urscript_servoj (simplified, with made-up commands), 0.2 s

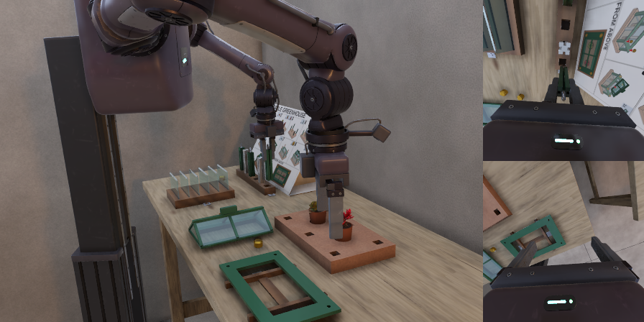R joints 106 64 -123 115 -70 -1 136, 407 -295 1082, 1 0 -100, 4 -100 0, 110. L joints 77 94 -111 100 -56 -5 28, 308 511 980, 1 0 -100, 92 40 1, 20. Torso joints 930. Base. Camera 308 -1023 1391, -6 96 -27, 100 4 -7
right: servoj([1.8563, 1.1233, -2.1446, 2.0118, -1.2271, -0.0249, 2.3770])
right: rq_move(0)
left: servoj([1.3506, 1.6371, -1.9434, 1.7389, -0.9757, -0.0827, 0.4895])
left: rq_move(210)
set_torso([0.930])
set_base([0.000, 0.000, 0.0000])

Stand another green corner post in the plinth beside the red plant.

right: servoj([1.8547, 1.1195, -2.1446, 2.0058, -1.2257, -0.0226, 2.3751])
left: servoj([1.3959, 1.5705, -1.8645, 1.7900, -1.1086, -0.1017, 0.6097])
left: rq_move(255)
set_base([0.000, 0.000, -0.0003])
